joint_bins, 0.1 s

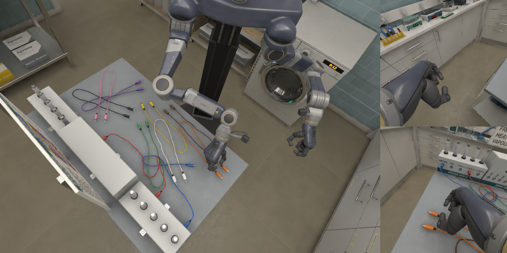R joints -4 70 -83 70 25 -83 121, 582 97 69, 25 34 -91, 81 -59 0, 9, tips 17 30 106, 18 65 108, 6 43 74, -10 40 66, -22 39 60. L joints 101 63 -81 113 58 -65 51, 442 398 131, 24 -35 -91, -82 -57 0, 9, tips 17 -30 106, 18 -65 108, 7 -43 74, -10 -40 66, -21 -39 60. Torso joints 581. Base. Camera 916 -51 982, -48 -2 -88, -22 97 10

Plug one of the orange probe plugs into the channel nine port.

128 128 128 128 128 128 128 25 128 128 128 128 128 128 128 128 128 128 128 128 128 128 128 128 128 128 128 128 128 128 25 128 128 128 128 128 128 128 128 128 128 128 128 128 128 128 128 127 127 128
